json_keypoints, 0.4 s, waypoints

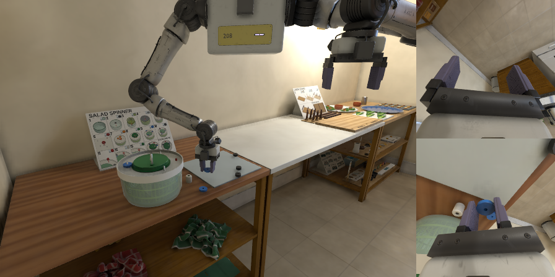R 199 -134 66, 0 0 -100, 14 99 0, 33. L 445 270 445, 0 0 -100, 0 100 0, 94. Base. Camera 1057 28 498, -93 -17 -32, -18 98 -1
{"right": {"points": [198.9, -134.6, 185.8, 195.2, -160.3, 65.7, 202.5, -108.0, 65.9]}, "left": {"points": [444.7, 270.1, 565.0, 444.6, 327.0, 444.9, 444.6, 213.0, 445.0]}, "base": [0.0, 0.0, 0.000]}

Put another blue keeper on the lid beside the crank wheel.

{"right": {"points": [201.5, -145.4, 278.4, 200.1, -155.0, 158.4, 202.8, -135.2, 158.4]}, "left": {"points": [444.9, 270.1, 565.2, 444.9, 327.1, 445.2, 444.9, 213.1, 445.2]}, "base": [0.1, -0.1, 0.000]}
